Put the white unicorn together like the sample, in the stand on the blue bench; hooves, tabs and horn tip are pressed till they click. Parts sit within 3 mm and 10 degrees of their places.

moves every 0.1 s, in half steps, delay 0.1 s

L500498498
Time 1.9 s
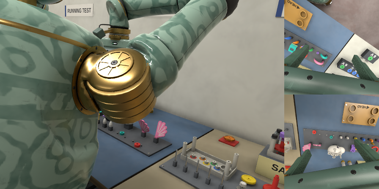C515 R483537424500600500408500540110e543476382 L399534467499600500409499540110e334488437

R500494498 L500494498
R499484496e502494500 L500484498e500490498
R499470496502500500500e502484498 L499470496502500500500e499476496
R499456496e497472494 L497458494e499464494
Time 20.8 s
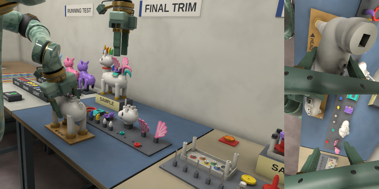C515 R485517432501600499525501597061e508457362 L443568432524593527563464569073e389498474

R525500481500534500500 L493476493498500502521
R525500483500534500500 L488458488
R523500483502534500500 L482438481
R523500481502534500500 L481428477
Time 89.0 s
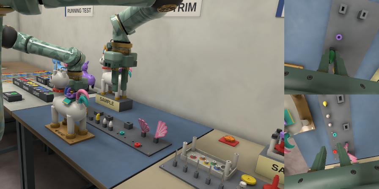C515 R485548432500600500567500574028e511475366 L432581482500600500568500574013e361511482

L500484498
L499460496
L501434484
L502414469
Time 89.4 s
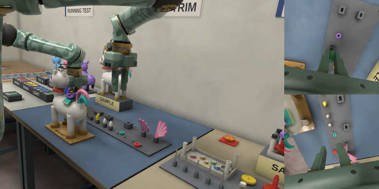C515 R485548432500600500567500574028e511475366 L432571480501600501568499573013e360507484

L504404456
L505402450
L505404444
L507406440
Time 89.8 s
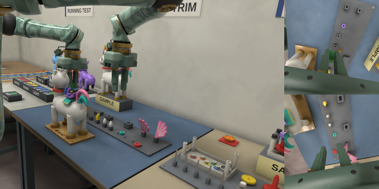C515 R485548432500600500567500574028e511475366 L433552470500600501568499573013e362495486

L506408438
L506410434
L507414431
L507420429
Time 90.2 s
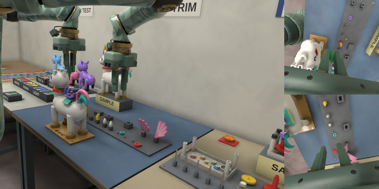C515 R485548432500600500567500574028e511475366 L434531455500600502568499573013e367481485

L508440423
L508474417
L508502425e543496481
Re502506498 L506516446
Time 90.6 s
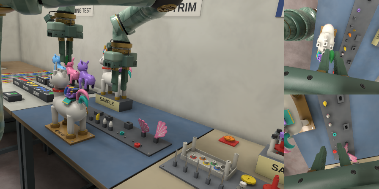C515 R485548432500600500567500574028e511475366 L435527439500600502568499573013e376473481

L502516467
hold
hold
L500500500
